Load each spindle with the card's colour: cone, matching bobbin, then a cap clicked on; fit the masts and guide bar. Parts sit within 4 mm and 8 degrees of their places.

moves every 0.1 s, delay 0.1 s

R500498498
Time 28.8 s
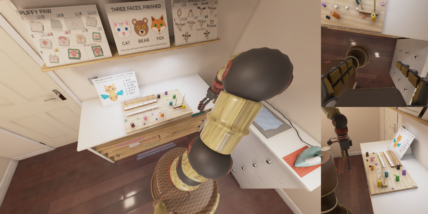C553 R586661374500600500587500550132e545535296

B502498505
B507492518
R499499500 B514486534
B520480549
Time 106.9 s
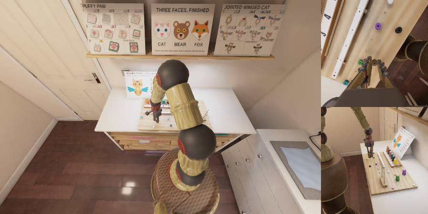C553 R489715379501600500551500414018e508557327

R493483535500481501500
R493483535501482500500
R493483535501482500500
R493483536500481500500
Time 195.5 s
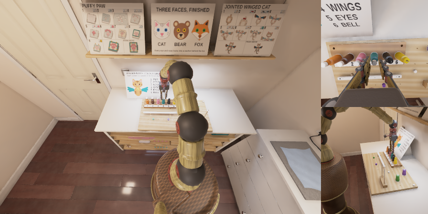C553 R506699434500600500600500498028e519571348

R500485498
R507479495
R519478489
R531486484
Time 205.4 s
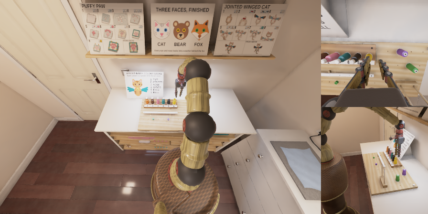C553 R545693437499600500600501505028e538569347

R550508503501496499500
R551509503501496500500
R551509504501496500500
R551510504500496499500
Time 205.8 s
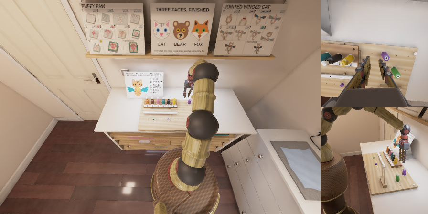C553 R567698439499600500599501511028e549575350

R551509504500496499500
R551509504501496499500
R551510504501496499500
R550510504501496499500
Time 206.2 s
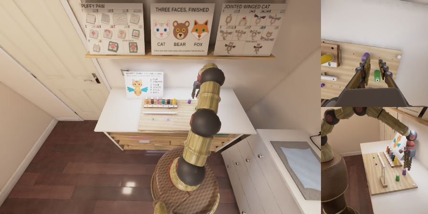C553 R590703441499600500599501517028e560583353

R547513504501497499500
R541516503500497499500
R531517502
R520517501501498499500
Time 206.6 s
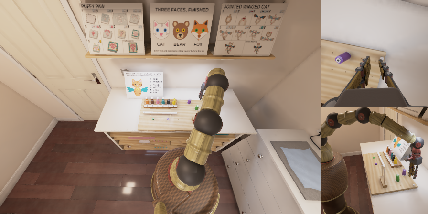C553 R610710443499600499597501522028e571595357

R510514499
R504509498
R501504499
R499502499
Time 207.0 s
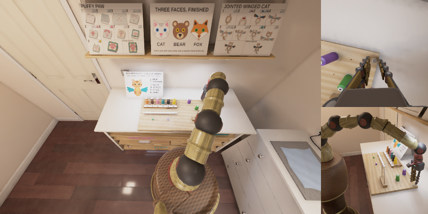C553 R616716443500600500597500524028e574601358

R499501499
hold
hold
hold
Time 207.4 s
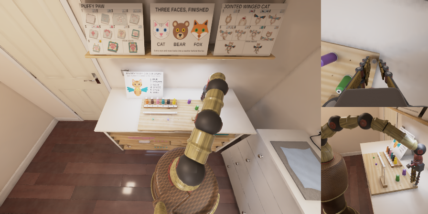C553 R616718444500600500597500524028e575602358

R499504496
R500511495
R500513496
R500509498
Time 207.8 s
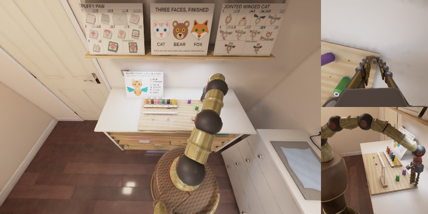C553 R617721443500600500597500524028e575603358

R499504499
hold
hold
R500497498500500500472
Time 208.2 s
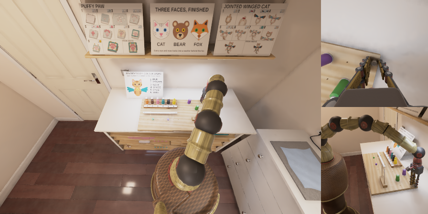C553 R616724443500600500597500524028e575605359

R500498498
hold
hold
hold
hold
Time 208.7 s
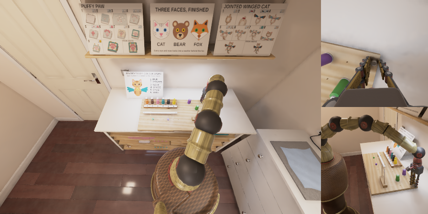C553 R616724443500600500597500524027e575605359

hold
hold
hold
hold
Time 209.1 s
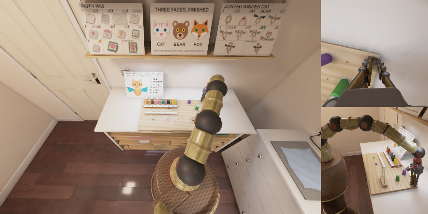C553 R616724443500600500597500524016e575605359

R499496498
R498489498
R494480498
R483470497500502500500
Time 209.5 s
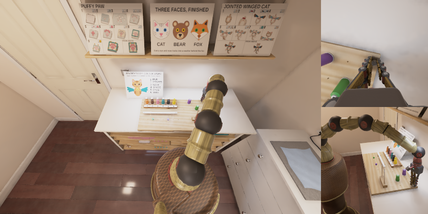C553 R616722443500600500597500524016e575604358

R471466495500503500500
R459469493500504500500
R451476492499504500500
R448481492499505500500
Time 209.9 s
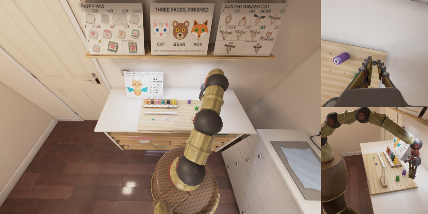C553 R604710442501600501598499520015e568591355

R447484493499505501500
R447485492500505501500
R447484492500505501500
R446483492500505501500
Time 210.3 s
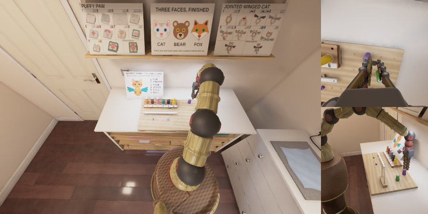C553 R582703439501600500599499513015e556580352

R446483492499504501500
R446485492499504501500
R447485492499505501500
R450486492500505501500
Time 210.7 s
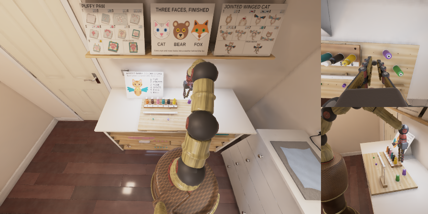C553 R556696436501600500600499505015e541570347

R454488493500504500500
R463494494500503500500
R473498496500502501500
R484502497500502501500
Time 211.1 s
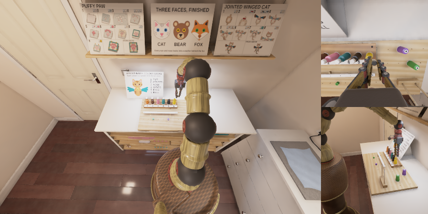C553 R539693434501600500600499499015e534567346

R491503498
R496502498
R498501498
hold
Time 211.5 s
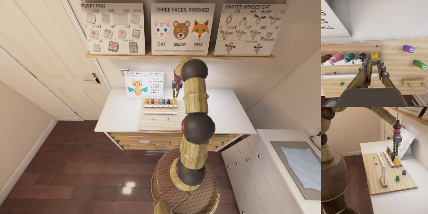C553 R535695434500600500600500498015e533567346

hold
hold
R500503498
R500508498
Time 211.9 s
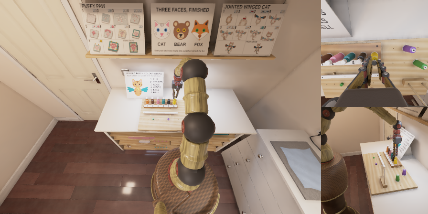C553 R535695434500600500600500498015e533567346

R500511498
R500509499
R500507499
R499505498
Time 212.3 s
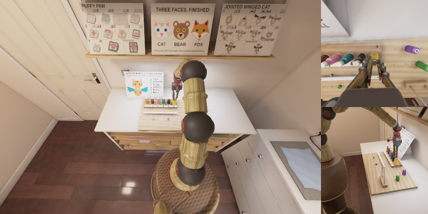C553 R535700434500600500600500498015e533570347

R499504499
hold
R499500499
R499497499
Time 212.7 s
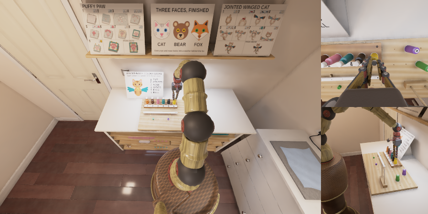C553 R535700435501600500600499498015e533571349

R499496499
hold
hold
R499496499500500501510
